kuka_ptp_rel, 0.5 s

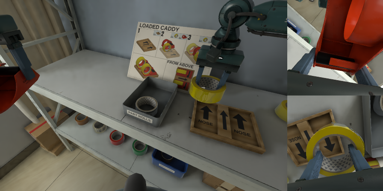R joints 120 48 -110 98 -70 90 -103, 464 -240 156, -1 1 -100, 50 87 0, 57. L joints 129 57 -103 98 117 -110 44, 402 300 251, -8 0 -100, -1 100 0, 75. Torso joints 366. Base. Head -3 40. Camera 114 -4 414, 76 -4 -64, -5 -100 0

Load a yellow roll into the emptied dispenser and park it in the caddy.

R: PTP_REL {A1 0.21, A2 -14.84, A3 2.52, A4 -5.74, A5 5.03, A6 -1.26, A7 8.47}
R: GRIP(61.7)
L: PTP_REL {A1 0.01, A2 -0.04, A3 0.01, A4 0.04, A5 0.02, A6 0.01, A7 0.07}
L: GRIP(60.0)
